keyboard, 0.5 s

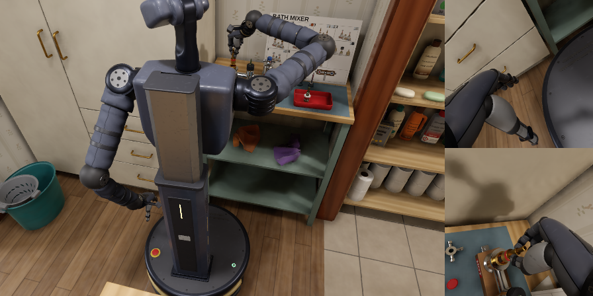R 62 655 1348, -3 100 4, -52 -5 85, 2, tips 15 35 124, 16 60 125, 6 44 65, -10 42 58, -22 41 52. L -334 1264 901, 0 100 0, -16 0 -99, 96, tips 15 12 123, 21 -106 124, 4 -106 125, -13 -107 122, -28 -104 102. Base. Camera 1673, 1 68 73, 100 -1 0

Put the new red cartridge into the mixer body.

R> f24 s1 k1 x2
